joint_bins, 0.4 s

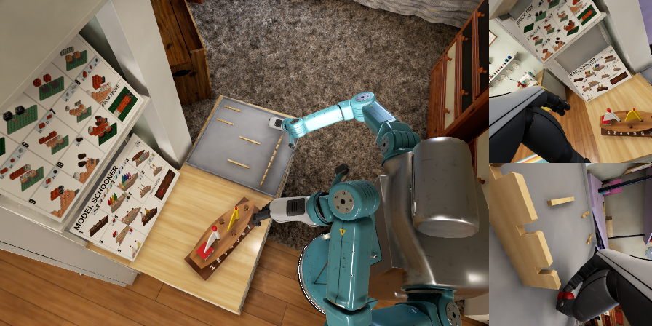R joints 11 65 -29 92 7 -62 46, 420 -593 19, -18 -55 -81, 95 -32 0, 3, tips 15 34 124, 16 59 125, 7 44 67. L joints 127 18 -62 89 82 -115 68, 448 71 571, 0 0 -100, -100 0 0, 96, tips 15 12 123, 21 -106 124, 4 -106 125. Torso joints 302. Base. Camera 522 294 1273, 4 -47 -88, -100 -7 0

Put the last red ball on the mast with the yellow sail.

129 151 127 162 144 117 126 0 128 128 128 128 128 128 128 128 128 128 128 128 128 128 128 128 255 128 128 128 128 128 128 128 128 128 128 128 128 128
